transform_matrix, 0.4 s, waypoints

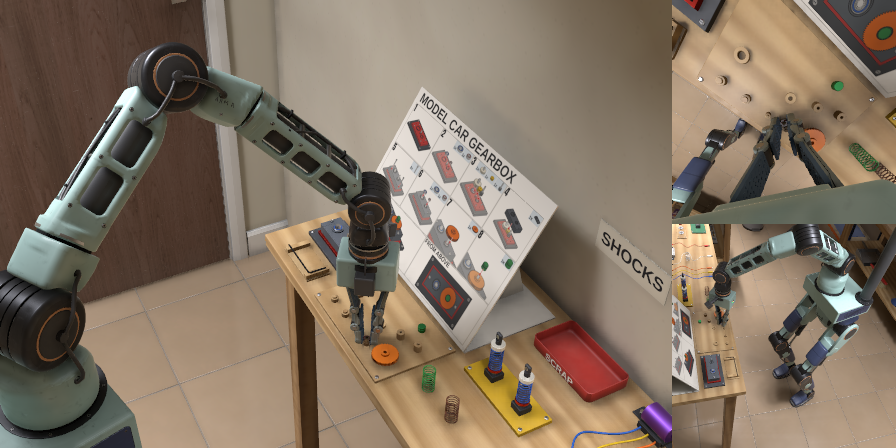R 536 -89 20, 0 0 -100, 64 -76 0, 12. Base. Camera -190 -873 1104, 50 60 -62, 76 -65 -1
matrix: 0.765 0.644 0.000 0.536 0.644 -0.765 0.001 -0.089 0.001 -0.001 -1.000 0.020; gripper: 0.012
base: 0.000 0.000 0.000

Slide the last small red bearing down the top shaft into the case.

matrix: 0.766 0.643 -0.001 0.537 0.643 -0.766 0.003 -0.088 0.001 -0.002 -1.000 0.039; gripper: 0.009
